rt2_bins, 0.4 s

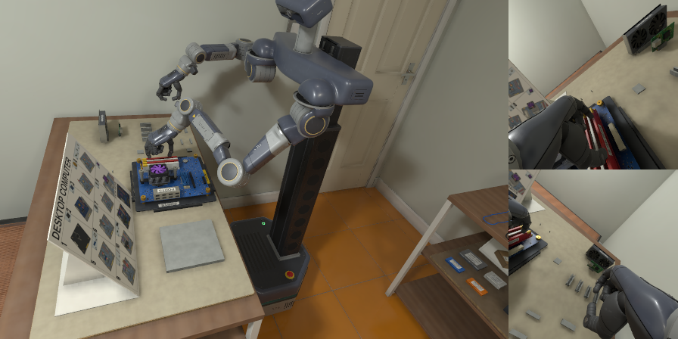R 428 -351 184, 0 0 -100, 100 0 0, 9, tips 17 30 107, 18 65 108, 7 43 74, -10 41 66, -21 39 59. L 506 -88 83, 1 -2 -100, -100 1 -1, 40, tips 14 -9 123, 14 -84 125, 6 -44 74, -10 -40 66, -21 -39 60. Base. Camera 601 965 797, -36 -73 -58, -93 34 14

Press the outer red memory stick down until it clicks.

0 129 128 127 128 128 128 231 128 128 128 128 128 128 128 128 128 128 128 128 128 128 128 131 128 149 128 128 128 149 128 127 129 128 128 128 128 128 128 128 128 128 128 128 128 128 128 128
